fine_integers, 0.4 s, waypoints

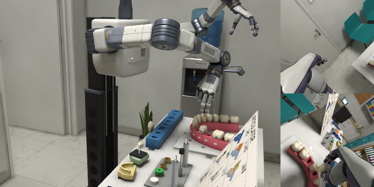R 517 -50 161, -18 0 -98, 15 -99 -3, 27, tips 15 26 124, 23 68 125, 7 67 126, -10 42 58, -22 41 52. L 525 362 455, 0 0 -100, -100 0 0, 96, tips 15 12 123, 21 -106 124, 4 -106 125, -13 -107 122, -28 -104 102. Base. Camera 915 -1135 534, -54 80 -27, 83 56 2
51667,-4980,16112,-31061,-2433,2794,2662,1524,2594,12430,2343,6801,12501,662,6711,12570,-981,4229,5755,-2196,4128,5212,52518,36154,45459,22219,-22210,-2,9600,1506,1197,12309,2111,-10565,12424,396,-10618,12530,-1255,-10691,12154,-2815,-10436,10222,0,0,0

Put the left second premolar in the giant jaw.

54743,-7298,12928,-30583,3937,2595,1210,1537,3310,12302,2342,6575,12470,650,6231,12431,-987,4243,5744,-2172,4128,5262,52527,36117,45458,22211,-22212,-12,9600,1503,1196,12309,2112,-10564,12424,395,-10618,12530,-1257,-10691,12154,-2817,-10436,10223,0,-2,0
